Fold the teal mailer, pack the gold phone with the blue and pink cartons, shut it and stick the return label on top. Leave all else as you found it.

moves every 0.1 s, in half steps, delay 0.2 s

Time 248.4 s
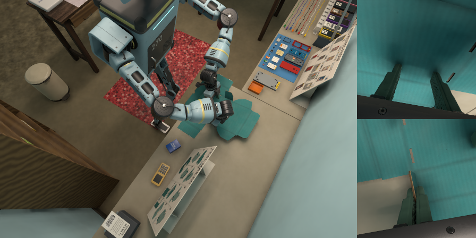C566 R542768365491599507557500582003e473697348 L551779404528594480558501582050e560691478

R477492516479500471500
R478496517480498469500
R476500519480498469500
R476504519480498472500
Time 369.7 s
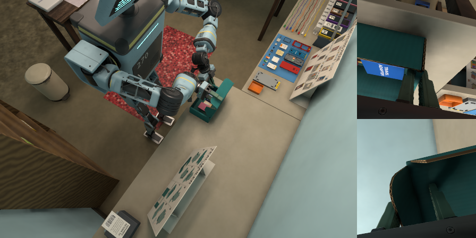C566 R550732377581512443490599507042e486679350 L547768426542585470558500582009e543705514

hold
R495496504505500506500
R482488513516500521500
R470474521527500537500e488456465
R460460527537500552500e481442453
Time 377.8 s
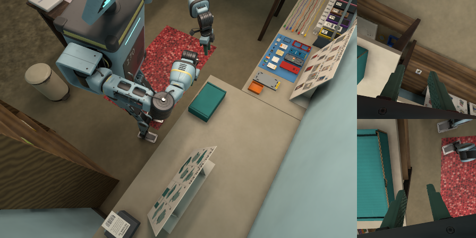C566 R508748418500600500408500538035e477685348 L539747476516597484540509591040e500685554

hold
hold
hold
R497512504515506498500 L500500500500500500490
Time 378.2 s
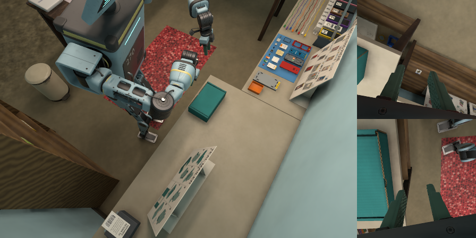C566 R508748418500600500408500538035e477685348 L539747476516597484540509591040e500685554

R498526508533514498500 L502500495500506500500
R495534507552524494500 L510500460504532500500
R494534501563532490500 L519498423511562499500
R496528484568540487500 L521498406512576498500
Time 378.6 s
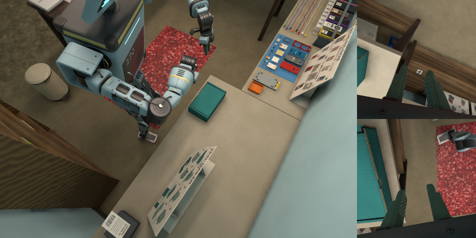C566 R507752420504598522412493547035e471693339 L540747473514598483549508587030e502685552

R496518468568546487500 L522498408512578498500
R490508448565550485500 L523498410511578499500
R484502429560552485500e350534418 L521500411511576499500e544494398
R474496412554552486500e347514429 L521500411512576498500
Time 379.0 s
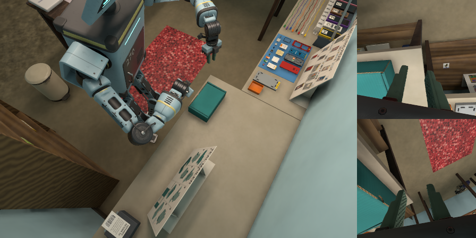C566 R506756413527575561429472565035e444708319 L545747453506599486589501546030e514688532

R465492398547552486500e346498441 L524498411512578498500
R454488393542548488500e353482453 L524498411512578498500
R447484392538544490500e365466463 L524498411511578499500
R441482393534540491500e383448471 L524498411511578499500
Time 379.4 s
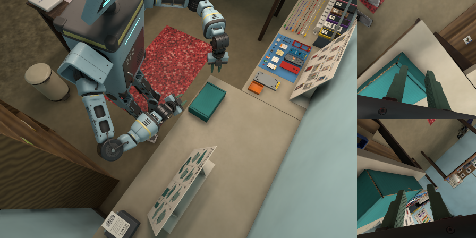C566 R499755392557547567452453574035e412708306 L550747433501600493599499489030e521685507

R440482403528534493500e407436476 L524500418510574497500
R463488441519520497500e451456486 L516496450505544497500
R488498482e486486496 L506502485502514499500
L504502503
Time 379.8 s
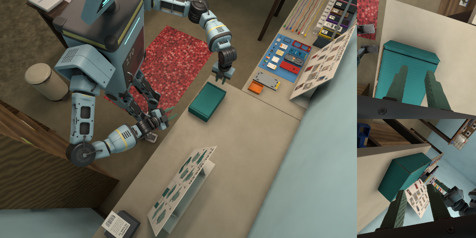C566 R488751372574531560467439572035e393696301 L554747417499600500583501444030e521683485

L501498502499500498500
hold
hold
hold
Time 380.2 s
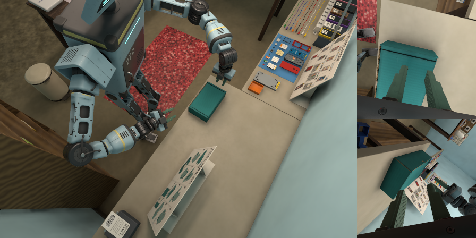C566 R488752373574530560467439572035e393697301 L555747417500600500582500443030e521683485

hold
L503500501
hold
hold
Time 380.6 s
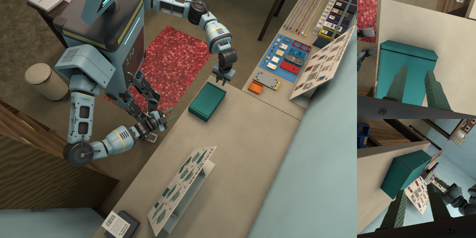C566 R488751373574530560467439572035e393697301 L555747417500600500582500443030e521683485

L500500500
R501500502
hold
R491494496504504498500
R477480483510510492500
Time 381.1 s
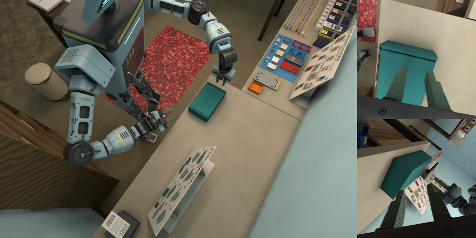C566 R488751373574530560467439572035e393697301 L555747417500600500582500443030e521683485

R459468463515520490500
R446460439518532488500
R439462415518542488500
R439470399516546491500
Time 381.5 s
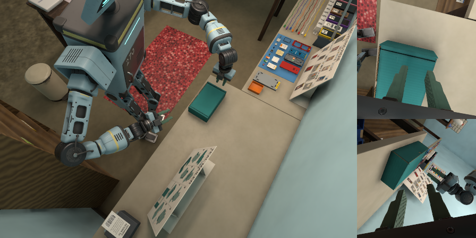C566 R480745365584520550473434570035e383689300 L555747417500600500582500443030e521683485

R441484389512546498500
R442500383510546501500
R442512383508542507500
R440518382509538509500
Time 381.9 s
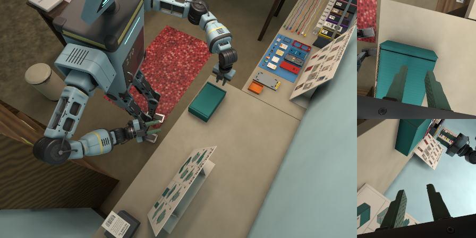C566 R467742342597514521495427569035e378673298 L555747417500600500582500443030e521683485

R441522384511534508500
R439524385513532507500e493470504
R438520388513528507500e493474504 Le501500502
R437518391517524506500
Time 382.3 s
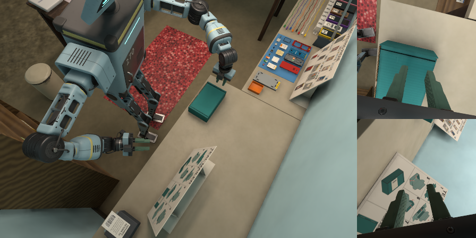C566 R454746317598519497517422561035e378664299 L555747417500600500582500443030e520683485

R436518392519520505500
R437508391521518505500
R434506393522518506500
R431502396524518507500
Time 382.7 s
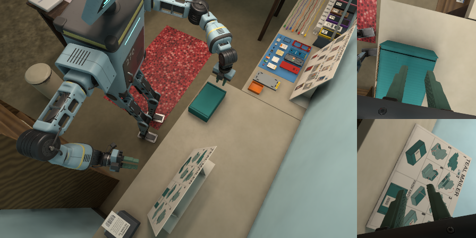C566 R440749293596525486528416546035e377659299 L555747417500600500582500443030e521683485

R428498398526518506500
R427496401529518507500
R425492402529518507500
R423488406530520509500
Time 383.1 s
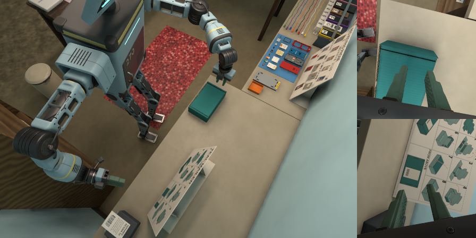C566 R424749270592533480537410524035e378656299 L555747417500600500582500443030e521683485

R423488410531522510500
R425486418531524510500
R434486429525522509500
R449490448519518505500
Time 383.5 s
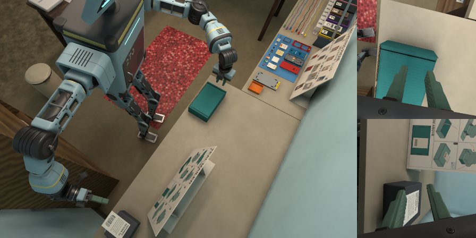C566 R408746251586544475545411497035e378655299 L555747417500600500582500443030e521683485

R469494469512514505500
R486498487
hold
R500502500500500500500
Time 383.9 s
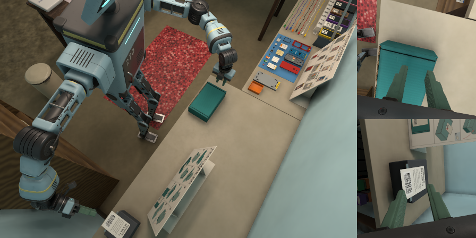C566 R400745243582550472547413484035e378656299 L555747417500600500582500443030e521683485

hold
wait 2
R509532491501504486500
R519564480501506472500
R527572478501506472500
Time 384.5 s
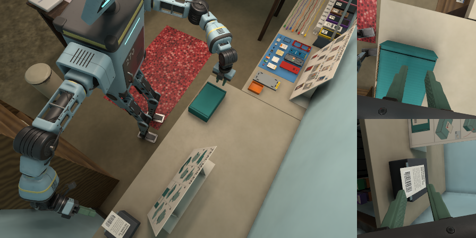C566 R400745243582549471546413484035e377660299 L555747417500600500582500443030e521683485

R533554477500506479500
R538534481499504489500
R540520485
R524510489
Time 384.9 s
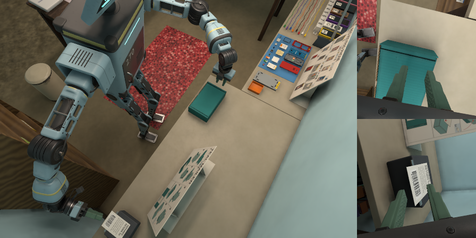C566 R407759238589534469529406481035e375680300 L555747417500600500582500443030e521683485

hold
R500500500
hold
R500500500500500500465
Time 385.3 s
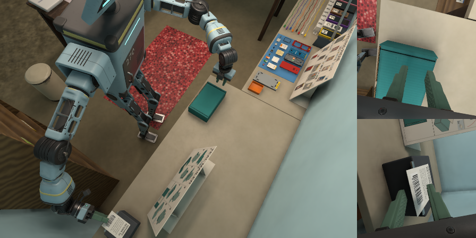C566 R411760236589533468529406482035e376682300 L555747417500600500582500443030e521683485

hold
hold
hold
hold
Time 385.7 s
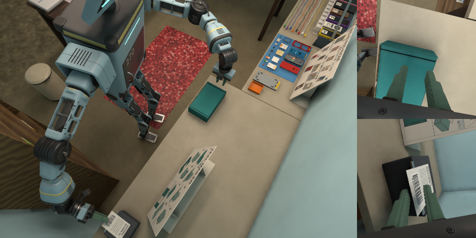C566 R411760236589533468529406482010e376682300 L555747417500600500582500443030e521683485

hold
R498506501501500502500
R496482502496500493500
R493452504490500482500
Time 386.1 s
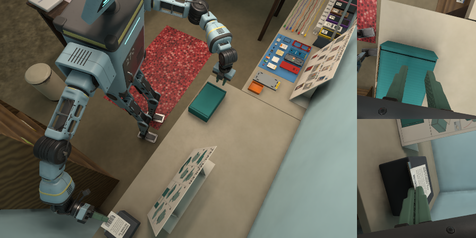C566 R411759236589532468527405483000e376682300 L555747418500600500582500443030e521683485

R491432505486500478500
R493432504486500478500
R496458502491500487500
R500486500
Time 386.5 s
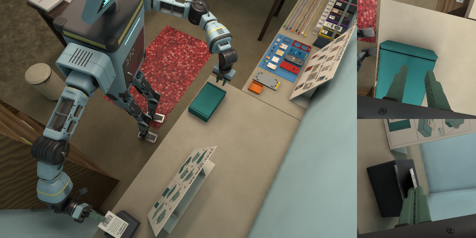C566 R410748237592517465515402490000e375677300 L555747417500600500582500443030e521683485

hold
hold
R527502537
R555502575
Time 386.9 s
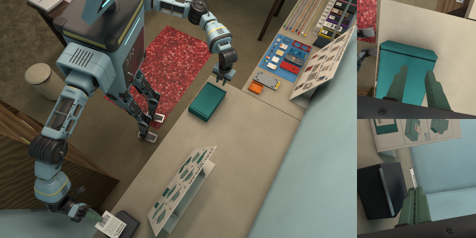C566 R409745237593513465511401493000e376676300 L555747417500600500582500443030e521683485

R570500594499500498500
R575500603
R577500606
R578500608
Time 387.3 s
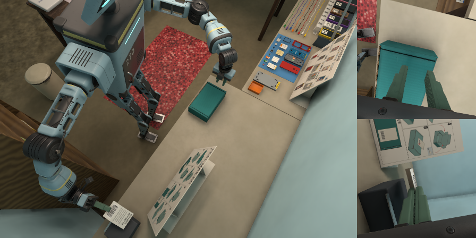C566 R421745253593512464510401493000e377665299 L555747417500600500582500443030e521683485

R579502610
R579502610500500500500
R578500608
R580502607
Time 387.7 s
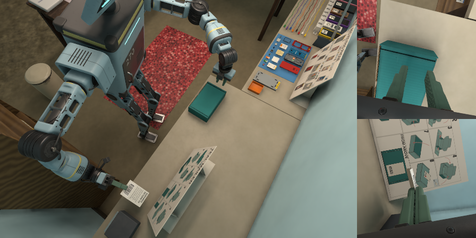C566 R438745276592512464511401493000e378662299 L555747417500600500582500443030e521683485

R577502606
R577500606
R577500606499500498500
R577502606
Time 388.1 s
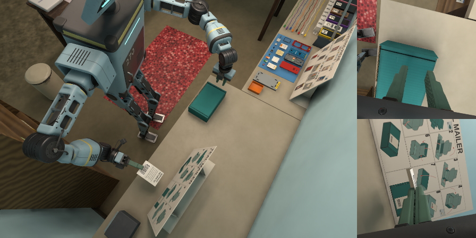C566 R455745300592512463511401493000e378671298 L555747417500600500582500443030e521683485

R577502606
R578500608e529606519
R578500608500500500500e540612526
R578500608e551616538
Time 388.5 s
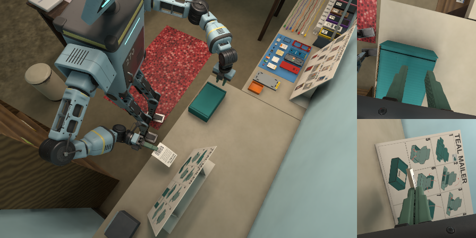C566 R472746323592512463510401494000e381692301 L555747417500600500582500443030e521683485

R577502606e557614549
R574502605500500500500e565610560
R576502604e573604570
R577500606499500498500e578594580
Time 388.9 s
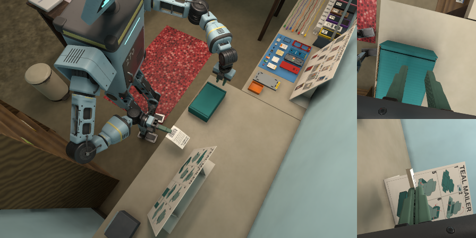C566 R489746346592512463510401494000e394718312 L555747417500600500582500443030e521683485

R578502608e583580589
R575500607500500500500e583566593
R575502607e584554598
R576504609e583542600
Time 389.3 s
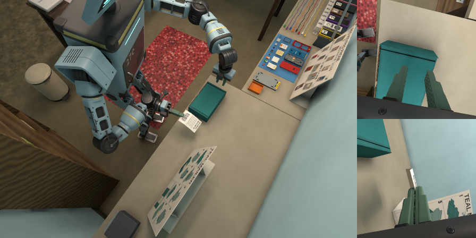C566 R506746369592510462509401494000e412736331 L555747417500600500582500443030e521683485

R577500606e582528603
R576500604500500500500e579516605
R555502579e555506579
R524500535
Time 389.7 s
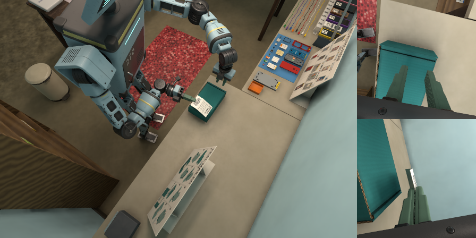C566 R523746393592511461509401494000e430743354 L555747417500600500582500443030e521683485

hold
hold
hold
hold
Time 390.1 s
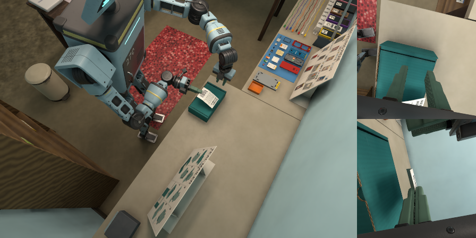C566 R528746400592511461509401494000e433743358 L555747417500600500582500443030e521683485

R503530501510502515500
R502560499520502528500 L496502493
R495562503526502534500 L474514462
R491552505526502534500e497504506 L449528428500502500500
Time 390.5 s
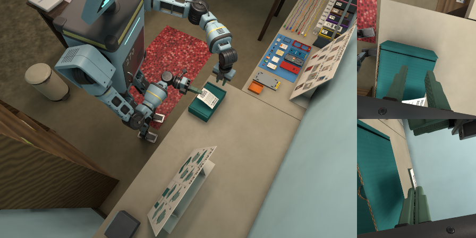C566 R528750400590519462516402489000e432744359 L555747417500600500582500443030e521683484

R493530504516500521500 L440536416
L446540423
R498500501501500502500 L454546434
L463550450
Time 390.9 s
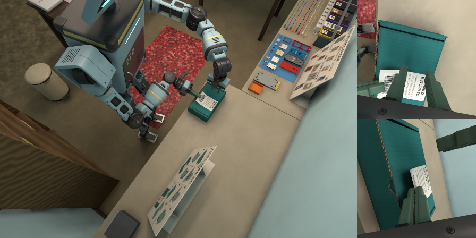C566 R527760401585541466534409476000e431744360 L545753403500600500582500442030e516688471

L480538472
L495524491
R500500500 L500518500
L498518501
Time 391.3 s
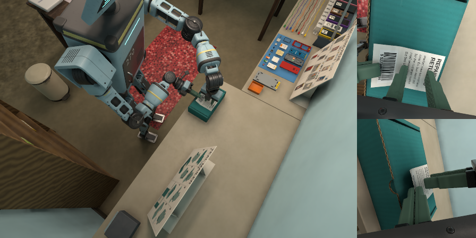C566 R527759401584541466534409475000e431744360 L539762393500600500582500442030e512692463

L500510500
L500508500
hold
hold
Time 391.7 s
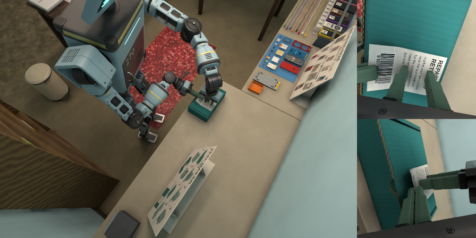C566 R527760401584541466535409475000e431744360 L539764394500600500582500442030e511693463

R500496500500500500516
R500494500
R500492500
R495492503
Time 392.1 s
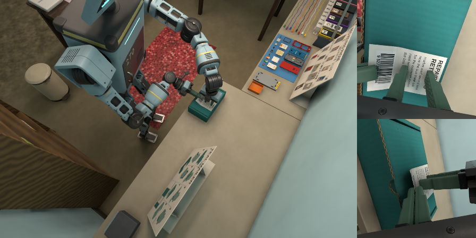C566 R527759401584542466535409475010e431744360 L539764394500600500582500442030e511693463

R488490507
R478490510
R468488513
R461480517
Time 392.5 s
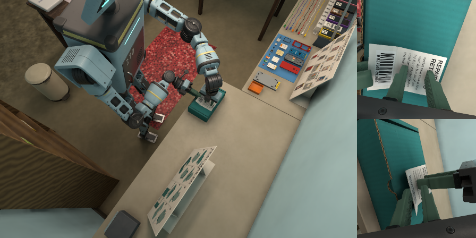C566 R525757402584542466535409475016e430745361 L539764394500600500582500442029e511693463

R451460523
R440444528e489506513
R439436529e491506521
R442438527e474514540
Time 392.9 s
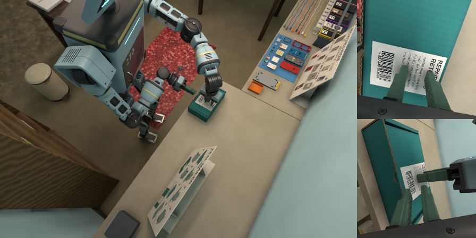C566 R515751406584542466535410475016e427746363 L539764394500600500582500442030e511693463

R463462516e474514535 L500504500
hold
L500502500
L500498500
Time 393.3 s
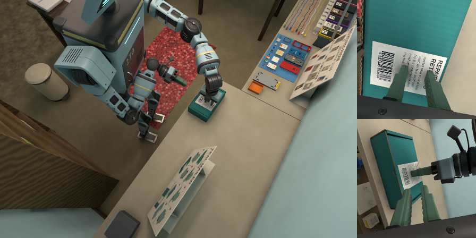C566 R504741411584542466535410475016e422748368 L539764394500600500582500442030e511693463

L500494500
L498488501
L485484510
L472484520e519488535
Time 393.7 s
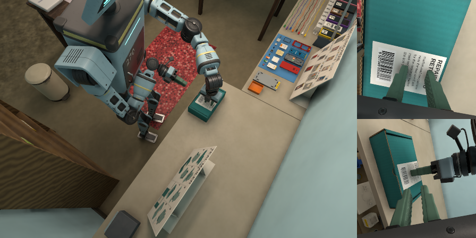C566 R505741411584542466535409475016e423748368 L539763393500600500582500442030e512693464

L464494527
L463506527
L472518520
R500500500 L489520509
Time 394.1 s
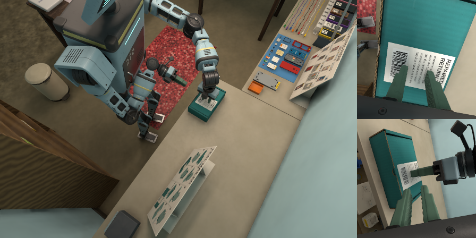C566 R505741411584541466534409475016e423748368 L532761398500600500582500442030e515692472

L496516502
L500510500
L500502500
L500496500
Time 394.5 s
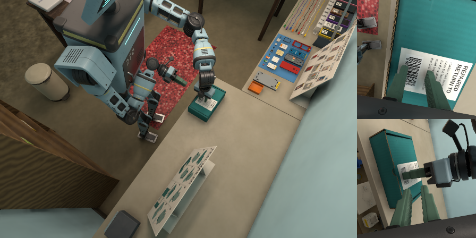C566 R505741411584542466535409475016e423748368 L530765400500600500582500442030e515694473

L500488500
L500484500
L500488500
hold
